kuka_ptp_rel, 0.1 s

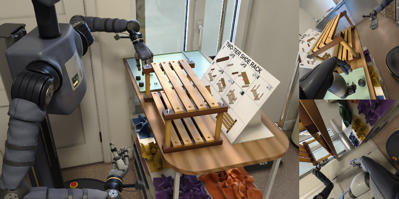R joints -14 32 -15 99 120 -78 54, 290 -99 -2, -30 77 56, 24 63 -74, 96, tips 15 -12 123, 21 106 124, 4 106 125, -13 107 122, -28 104 102. L joints 112 115 -113 129 104 -64 -40, 318 377 96, 0 -1 -100, -63 77 0, 35, tips 15 -22 124, 23 -72 125, 6 -71 125, -10 -40 66, -21 -39 59. Torso joints 687. Base. Camera 524 -968 806, -10 83 -55, 99 12 -1

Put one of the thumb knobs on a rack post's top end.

L: PTP_REL {A1 -0.57, A2 0.12, A3 -1.57, A4 -0.65, A5 0.02, A6 1.24, A7 -2.33}
